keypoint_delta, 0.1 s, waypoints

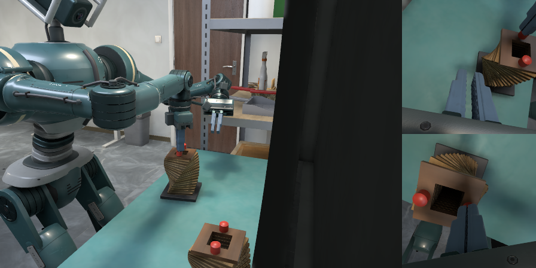R -62 321 846, -1 100 0, 35 0 -94, 1. L 55 298 960, -13 68 -72, -98 0 18, 9. Base. Camera 1281, 0 31 95, 100 -1 0

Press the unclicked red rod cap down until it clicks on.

R499502500498501505502501494 L499498500496502501505502499 B500500500
